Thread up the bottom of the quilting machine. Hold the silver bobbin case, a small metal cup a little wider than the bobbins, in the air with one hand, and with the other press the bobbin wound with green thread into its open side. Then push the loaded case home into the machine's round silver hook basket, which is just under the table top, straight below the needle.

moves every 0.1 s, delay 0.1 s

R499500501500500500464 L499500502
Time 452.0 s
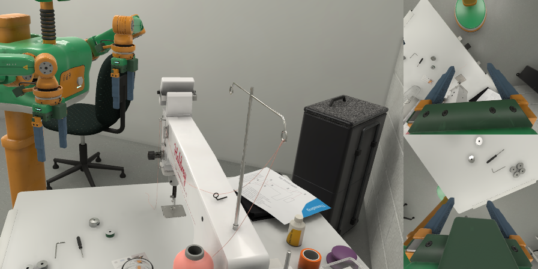C523 R406622493500600499469499405080e356563480 L443604547500600500531500595080e442554597

R499504501500496498500
R500511502501491496500
R502519502501484493500
R502525502501478491500
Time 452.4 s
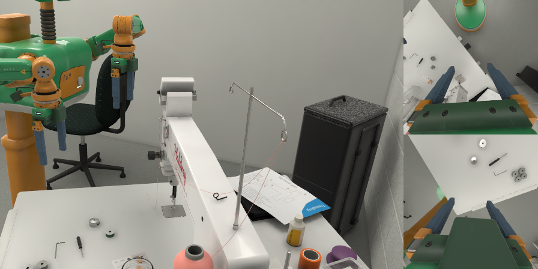C523 R406626493504600501478502402068e355567479 L443604547500600500531500595080e442554598

R505528500502475489500
R508529498502474489500
R515530494502474489500 L500500501
R523530489501475489500
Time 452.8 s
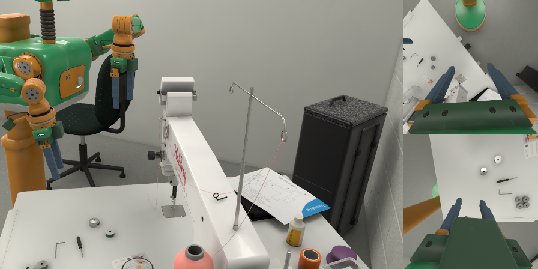C523 R410638492518598509516506401044e350566481 L443604547500600500531500595080e442554598

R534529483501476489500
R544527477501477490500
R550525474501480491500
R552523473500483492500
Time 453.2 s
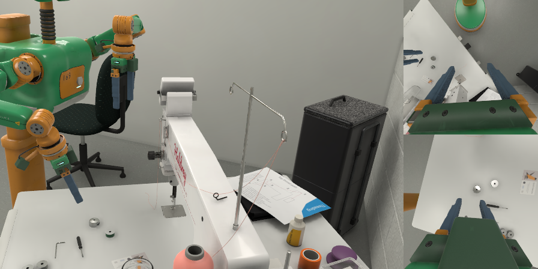C523 R426650483528594521550504414044e358581477 L443604547500600500531500595080e442554597

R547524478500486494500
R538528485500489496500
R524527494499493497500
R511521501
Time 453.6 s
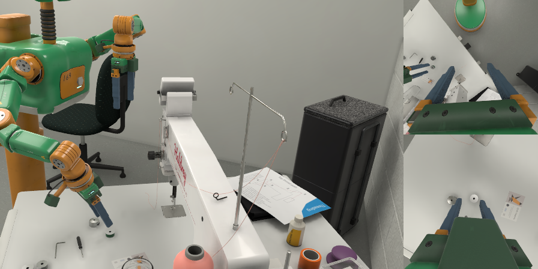C523 R445660474531591529567502426044e379600480 L443605547500600500531500595080e442553598

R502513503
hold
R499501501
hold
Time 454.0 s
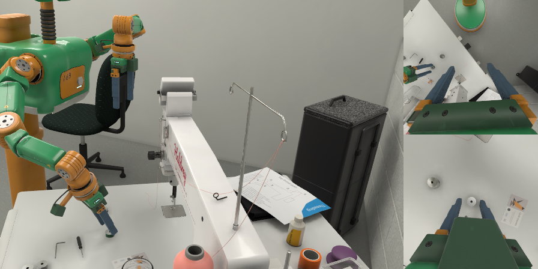C523 R447665475532591528567500426044e384603482 L443604547500600500531500595080e442553598

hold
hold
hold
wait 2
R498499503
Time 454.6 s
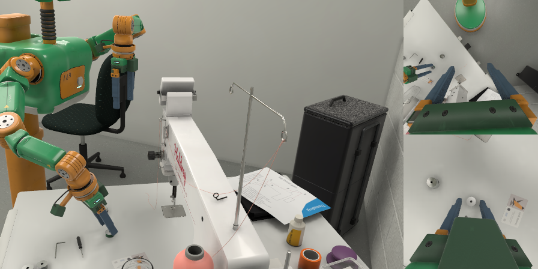C523 R447665474532591528567500426044e384603482 L443604547500600500531500595080e442553597

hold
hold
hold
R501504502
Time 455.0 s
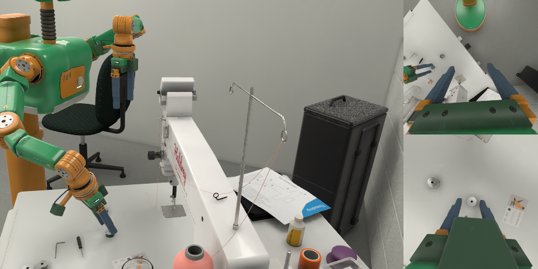C523 R447665475532591528567500426044e383603482 L443604547500600500531500595080e442553597

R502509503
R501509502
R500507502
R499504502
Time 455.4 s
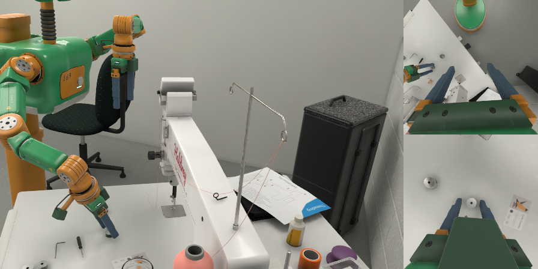C523 R448669475532591528567500426044e385605483 L443604547500600500531500595080e442553597

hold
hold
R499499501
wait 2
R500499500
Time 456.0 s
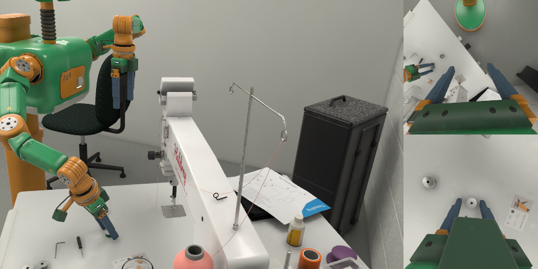C523 R448669475532591528567500426044e385605483 L443604547500600500531500595080e442553597

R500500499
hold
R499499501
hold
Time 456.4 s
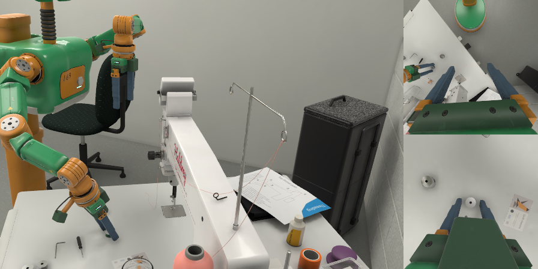C523 R448670474532591528567500426044e386605484 L443604547500600500531500595080e442553597

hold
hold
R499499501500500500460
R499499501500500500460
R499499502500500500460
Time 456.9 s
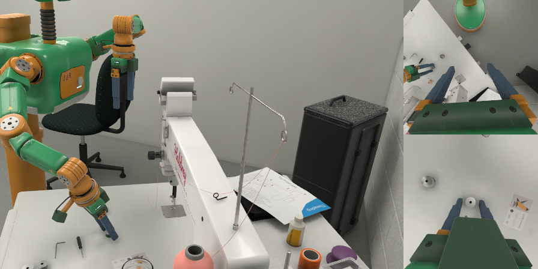C523 R448669474532591528567500426030e386605484 L443604547500600500531500595080e442553597

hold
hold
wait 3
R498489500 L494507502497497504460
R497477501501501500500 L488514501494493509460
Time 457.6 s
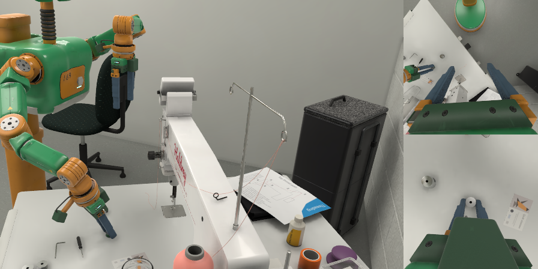C523 R448669474531591529567500426024e386605484 L443605547499600500531501595080e442553597

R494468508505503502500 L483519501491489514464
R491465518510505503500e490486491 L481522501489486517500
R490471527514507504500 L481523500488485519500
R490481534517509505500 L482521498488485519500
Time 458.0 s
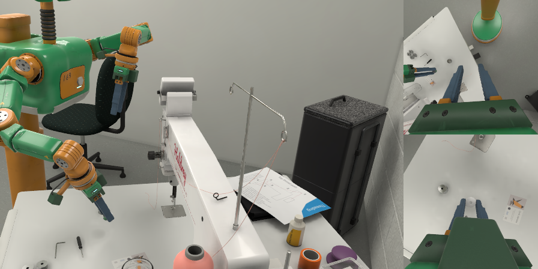C523 R445656479530589535563509423024e381600480 L436613547479596484512519598036e448560606

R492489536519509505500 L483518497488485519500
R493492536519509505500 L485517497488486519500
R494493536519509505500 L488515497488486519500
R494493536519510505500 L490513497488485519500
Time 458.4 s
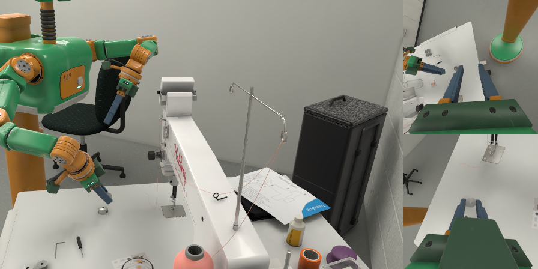C523 R442651493530580553551533421024e377600479 L429621545459583461483535592036e452572618

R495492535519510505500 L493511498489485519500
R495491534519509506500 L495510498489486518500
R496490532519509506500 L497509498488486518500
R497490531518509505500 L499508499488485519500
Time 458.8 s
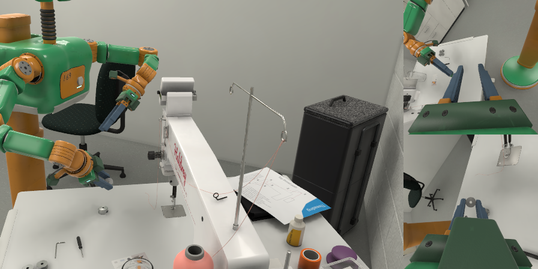C523 R440648507532566568537558427024e372602480 L426626543450561438453541578036e451585630

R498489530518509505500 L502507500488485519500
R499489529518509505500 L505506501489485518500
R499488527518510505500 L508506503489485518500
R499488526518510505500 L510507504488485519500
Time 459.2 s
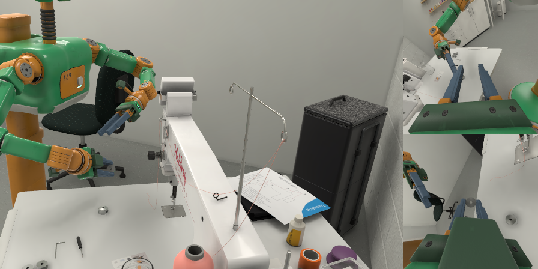C523 R439643519537549579522578441024e369603480 L428629543453534419427536558036e445599639

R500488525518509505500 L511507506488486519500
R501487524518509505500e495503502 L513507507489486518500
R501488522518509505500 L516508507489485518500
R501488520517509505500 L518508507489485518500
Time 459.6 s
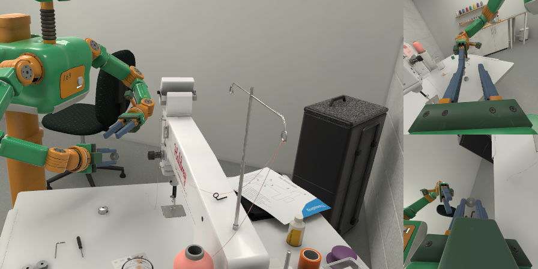C523 R440638530545530584508592462024e365605481 L434632545466507406408521535036e435610645

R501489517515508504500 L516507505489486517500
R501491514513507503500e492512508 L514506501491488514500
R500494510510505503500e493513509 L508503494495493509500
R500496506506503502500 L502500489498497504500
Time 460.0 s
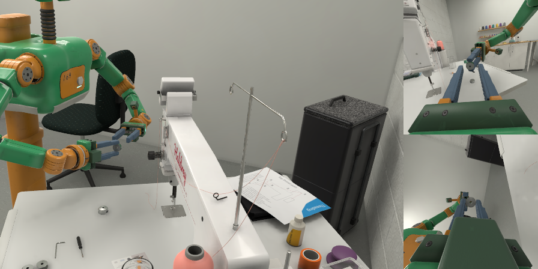C523 R440634536553515583499598482024e361608483 L441635546485487402401502515036e426619644

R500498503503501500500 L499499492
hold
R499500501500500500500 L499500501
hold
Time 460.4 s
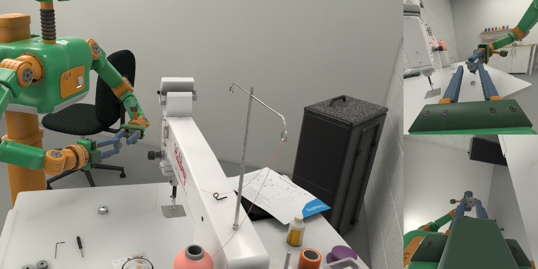C523 R441633537554512583498599487024e360610485 L441634543487486402401500514036e425621642

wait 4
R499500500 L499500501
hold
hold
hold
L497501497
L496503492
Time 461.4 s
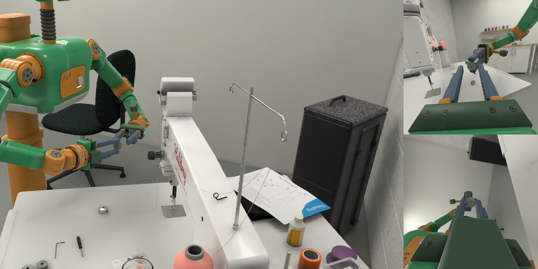C523 R441633537554513583498599486024e360610485 L441634543486486402401500514036e425621642

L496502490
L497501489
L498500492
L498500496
